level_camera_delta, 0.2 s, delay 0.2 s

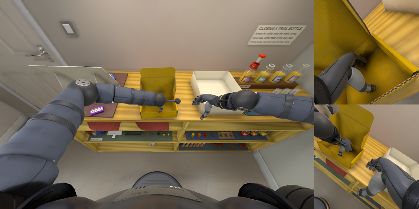R 218 468 333, -25 97 -5, -19 0 98, 79, tips 15 0 125, 21 93 126, 4 94 126, -12 93 122, -28 95 107. L 25 603 455, 0 100 0, -4 0 -100, 78, tips 15 0 124, 21 -93 125, 3 -93 125, -12 -94 122, -28 -95 107. Base. Head 0 52. Camera 1461, 0 78 62, 100 0 0

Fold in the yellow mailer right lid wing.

R500501500500500500501t500501500i500500500m500500500r500500500l500500500 L499500512500499500499t500500500i500500500m501500500r500500500l500500500 B500500500 E500500
